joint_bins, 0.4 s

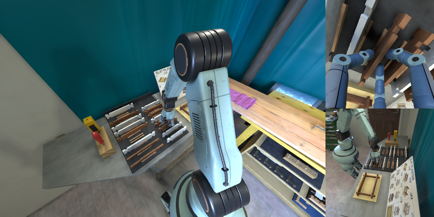R joints 19 25 120 5 29 -23, 382 -133 51, -1 1 -100, 100 0 -1, 25, tips 0 -20 146, 18 10 146, -17 10 146. Torso joints 290. Base. Head -36 47. Camera 36 163 691, 55 -40 -73, -59 -81 0

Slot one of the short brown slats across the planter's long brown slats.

127 129 128 127 127 130 0 128 139 124 118 122 122 139 121 122 128 128 128 128 128 128
